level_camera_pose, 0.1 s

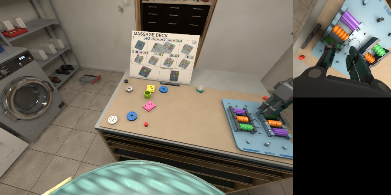R 564 443 343, 0 100 0, -97 0 -23, 36. Camera 539, 0 73 69, 100 0 0
R641611336500600500403500477036

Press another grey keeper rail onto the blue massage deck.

R645611337500600500400500504036
